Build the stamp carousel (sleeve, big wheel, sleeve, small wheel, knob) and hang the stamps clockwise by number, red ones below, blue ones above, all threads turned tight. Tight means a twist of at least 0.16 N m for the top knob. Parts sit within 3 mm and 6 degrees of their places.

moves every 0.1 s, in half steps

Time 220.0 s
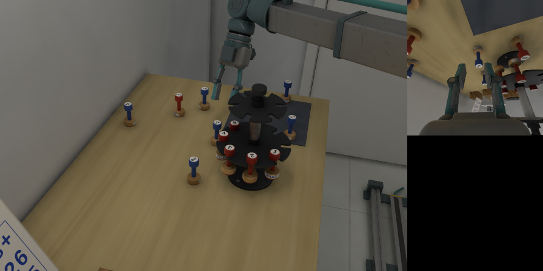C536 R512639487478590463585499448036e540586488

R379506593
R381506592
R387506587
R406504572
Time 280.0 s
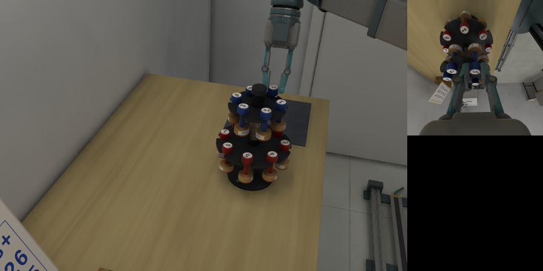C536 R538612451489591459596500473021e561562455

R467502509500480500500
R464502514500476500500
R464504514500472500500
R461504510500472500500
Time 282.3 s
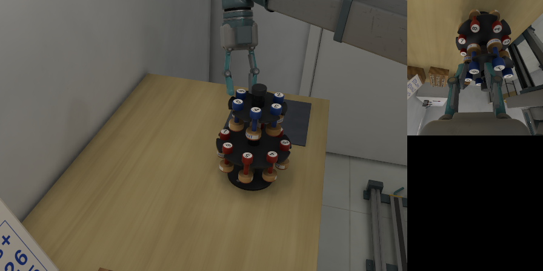C536 R521613450507591458599500516036e535562457

R492464548
R490470552
R491482546
R495492531
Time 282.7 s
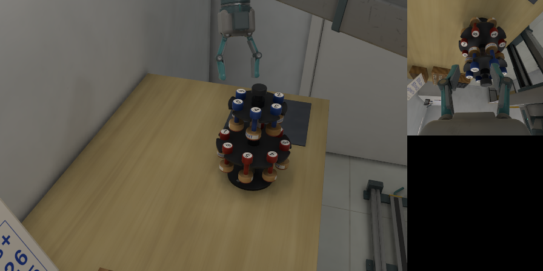C536 R519608458507591458599500516060e533558464

R499496516
hold
hold
hold
R504500497500504500476
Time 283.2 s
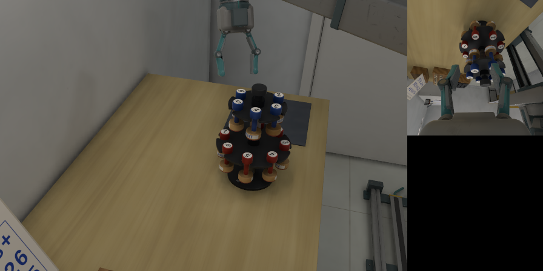C536 R519607460507591458599500516060e533558466

R509498494500508500500
R520494489500518500500
R532492483500528502500
R539490479500536502500
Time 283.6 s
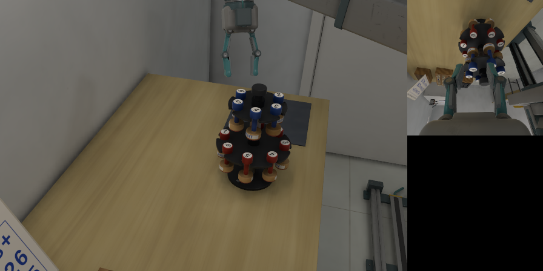C536 R522607458504591458600500509039e537557465

R545490477500540500500
R545488477500540500500
R543488477500538500500
R533490480500532500500
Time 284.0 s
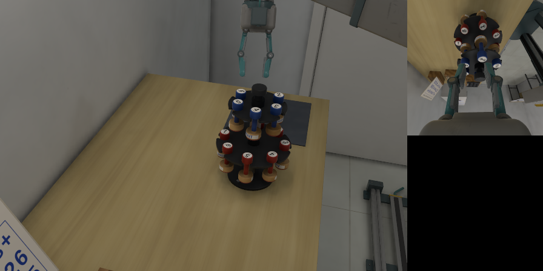C536 R528605455495591458599500488036e548556460

R524494486500522500500
R515496492500514500500
hold
hold
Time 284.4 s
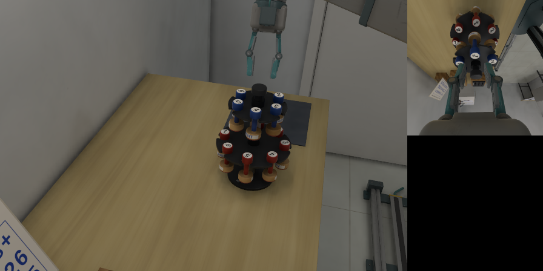C536 R532604453491591459597500478036e554555458

R500500500
hold
hold
R501510504
R499522506
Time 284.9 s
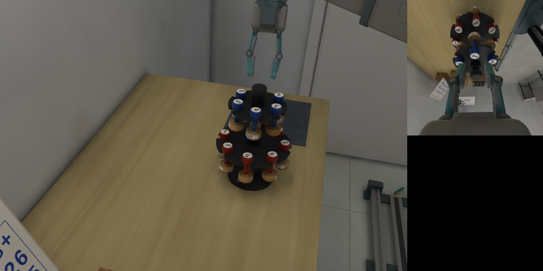C536 R532605453490591459597500477036e554555458

R499534506
R499542504
R500542500
R500540500500500500478
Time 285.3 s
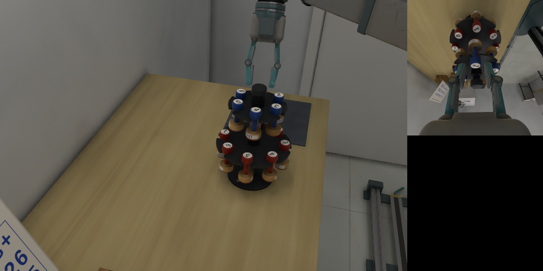C536 R531611454490591459597500477036e554560459

R500528500
hold
hold
hold
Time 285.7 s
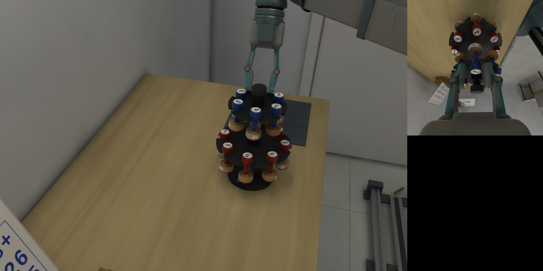C536 R531614454490591459597500477036e554563458

R500502500
hold
hold
hold
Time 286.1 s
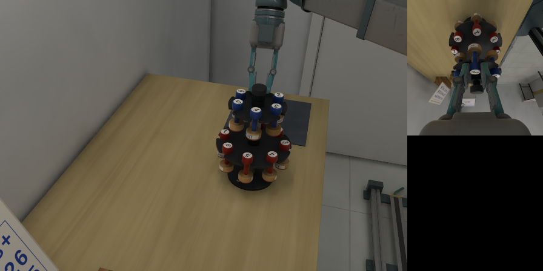C536 R532614454490591459597500477022e554564458

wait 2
R500496498500500500490
R500494498
R501496496
R501500494
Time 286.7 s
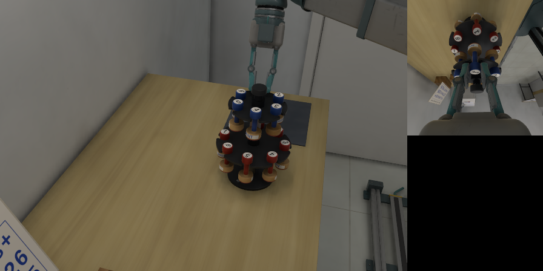C536 R531613454490591459597500477021e554563458

hold
R499504496500500500515
hold
hold
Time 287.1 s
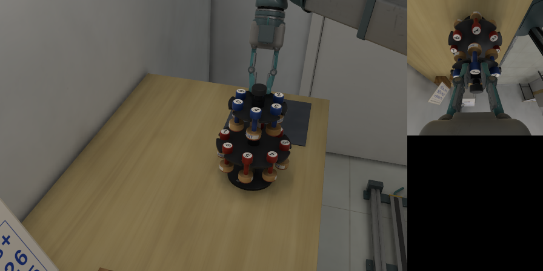C536 R532614453490591459597500477024e554563458

hold
hold
hold
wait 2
R503488506500504500500
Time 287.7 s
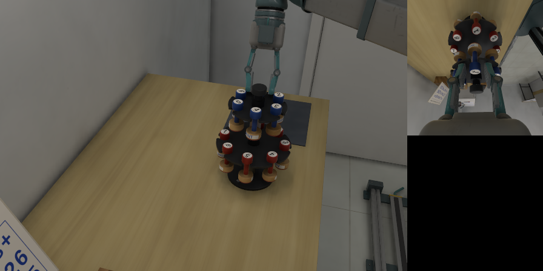C536 R532614453490591459597500477036e554563457

R504476510500510500500
R509466509500520500500
R512464502500530500500
R517470491500538500500
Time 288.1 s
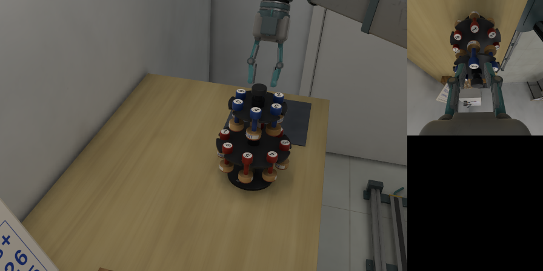C536 R533609454486591460594500467036e556560458

R519478483500542500500
R520486476500546500500
R522488474500546500500
R522488474500548500500
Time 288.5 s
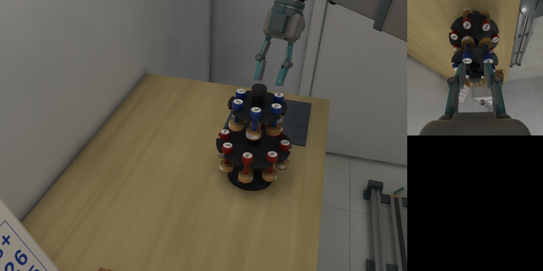C536 R536607451478591464585500448036e564558452

R522488474500548500500
R522490472500546500500
R520492474500544500500
R517494479500536500500
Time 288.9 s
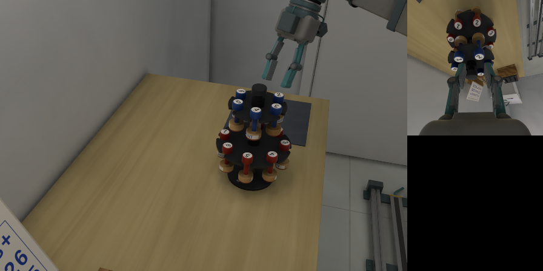C536 R539605447470591471570500428036e572556444

R512494484500526500500
hold
hold
hold
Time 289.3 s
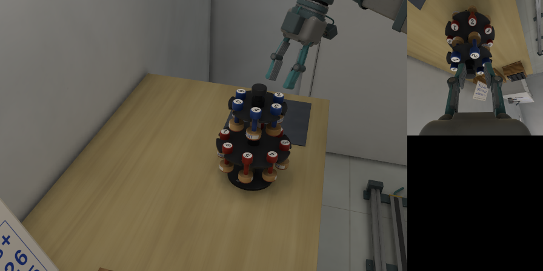C536 R541604445467591474561500421036e575556440

hold
R502510502
R505522503
R505536503
R502542502
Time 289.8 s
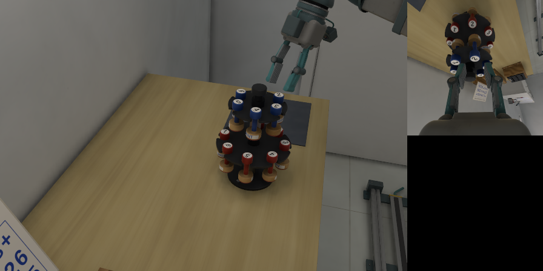C536 R541607445467591474561500421036e576558441

R500542500
R500538500500500500478
R500528500
hold
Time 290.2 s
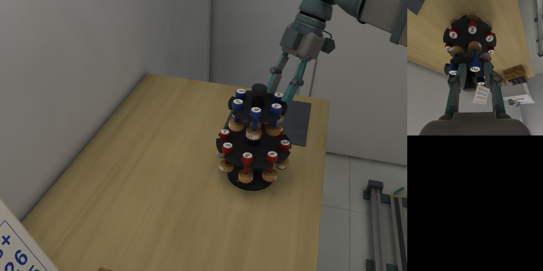C536 R541613445467591474561500421031e576563441

R500508500
hold
hold
R500502500
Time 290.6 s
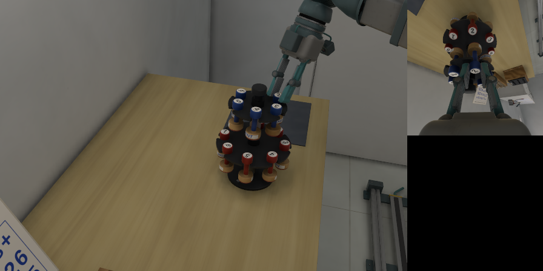C536 R541613445467591474561500421021e576564441

R500502500500500500490
hold
hold
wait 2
R500498500
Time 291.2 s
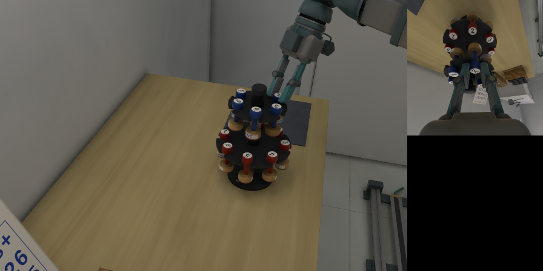C536 R541614445466591474561500421021e576564441

R498496498
R497498496
R495502497
hold
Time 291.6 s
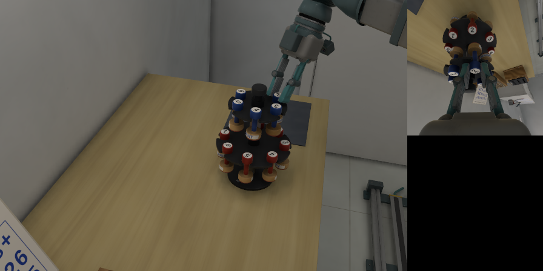C536 R541613445467591474561500421021e576563440

R498502498500500500515
hold
hold
hold
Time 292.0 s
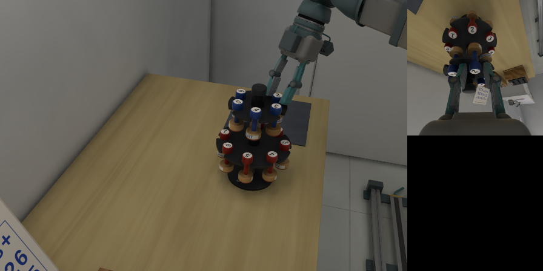C536 R540614445467591474561500421036e575564440

hold
hold
R505490505
R514476510500500500524
R530456523
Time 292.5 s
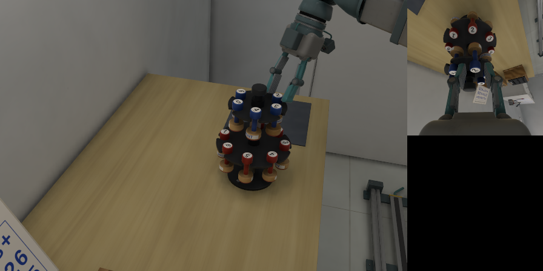C536 R541612446467591474561500421036e576563441

R548442535
R562436547
R571440551
R562452547
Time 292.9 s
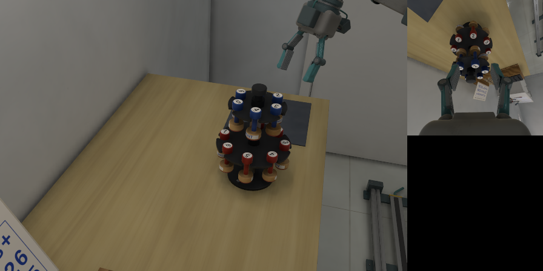C536 R551602453466591474561500421060e583555446

R546464535
R528480522
hold
hold
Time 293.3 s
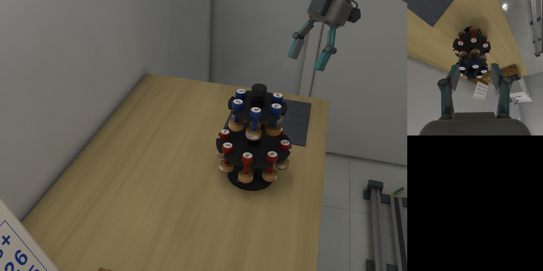C536 R555599456466591474561500421060e588551450

hold
hold
hold
hold
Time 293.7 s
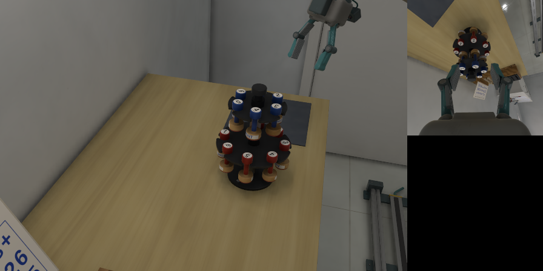C536 R556599456467591474561500421060e588551450

hold
hold
hold
hold
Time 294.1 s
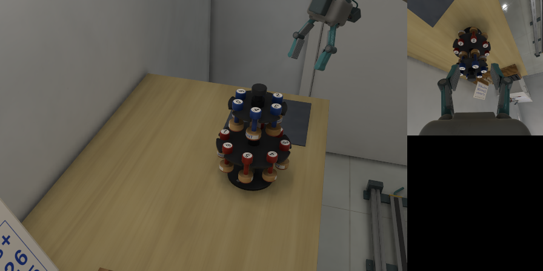C536 R555599456467591474561500421060e588551450

done
